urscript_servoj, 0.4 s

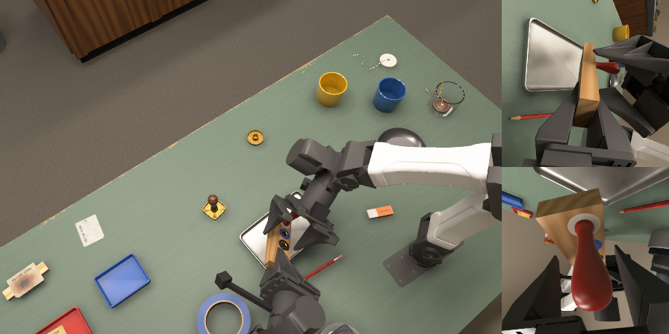R joints 37 -6 127 34 34 -91, 242 -13 106, -32 80 -50, -71 -56 -43, 75. L joints 85 -23 157 -10 123 -94, 215 19 112, 61 -64 -48, -1 -60 80, 18. Camera 50 205 982, 37 -25 -89, -53 -85 2
servoj([0.6534, -0.1063, 2.2220, 0.5956, 0.5885, -1.5842]) # right
rq_move(0) # right
servoj([1.4840, -0.4005, 2.7460, -0.1679, 2.1523, -1.6412]) # left
rq_move(195) # left

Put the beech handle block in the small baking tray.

servoj([0.6549, -0.1020, 2.2240, 0.5819, 0.5884, -1.5762]) # right
rq_move(128) # right
servoj([1.4836, -0.4013, 2.7460, -0.1677, 2.1606, -1.6412]) # left
rq_move(229) # left
